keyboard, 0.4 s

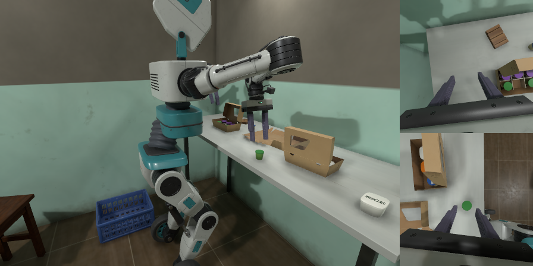R 257 296 824, 8 97 -23, -95 0 -32, 56. L 113 251 1499, 22 97 11, 46 0 -89, 70. Base. Camera 390, 0 31 95, 100 1 0

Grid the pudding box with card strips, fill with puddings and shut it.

R> d2 f1 s9 e1
